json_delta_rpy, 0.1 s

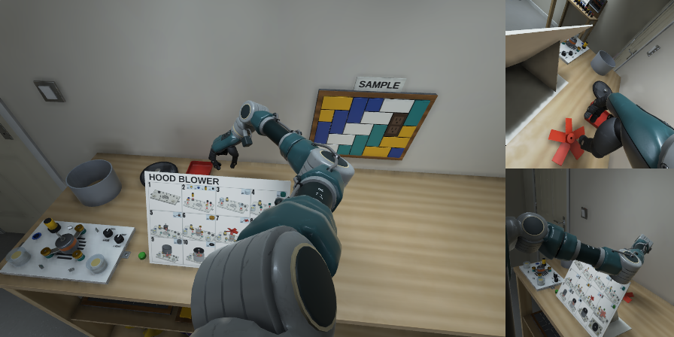R 234 -710 1050, -2 0 -100, 100 9 -2, 32, tips 15 23 124, 24 70 125, 6 70 125, -10 41 66, -21 39 59. Base. Head -83 43. Camera 60 -90 1629, 9 -72 -68, -99 -12 0

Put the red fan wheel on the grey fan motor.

{"arm": {"position": {"x": 3.6, "y": -1.3, "z": -16.2}}}
